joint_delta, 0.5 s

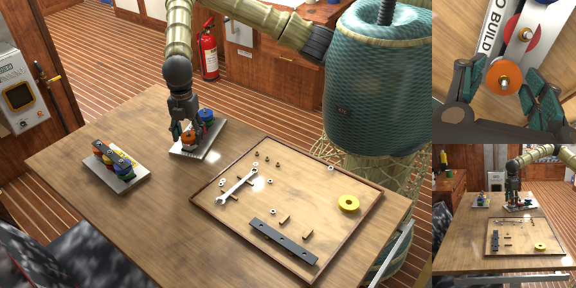R joints 131 48 54 112 -67 -79 19, 673 -235 916, 0 -1 -100, -56 83 -1, 64. Torso joints 455. Camera 1128 587 1653, -43 -63 -64, -78 62 -9

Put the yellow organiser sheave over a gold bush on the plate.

R527489523483538464489500
